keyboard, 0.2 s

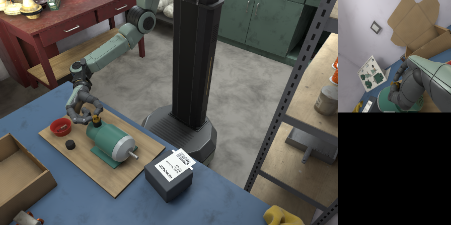R -257 631 617, 77 16 -61, -63 9 -77, 4, tips 23 39 129, 24 70 131, 8 54 76, -13 51 68. Base. Camera 771, 0 70 72, 100 0 0

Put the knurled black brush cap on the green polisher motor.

> a1 w1 z11 thumb 0 -6 0 index -1 7 0 middle 0 0 5 ring 0 -2 6
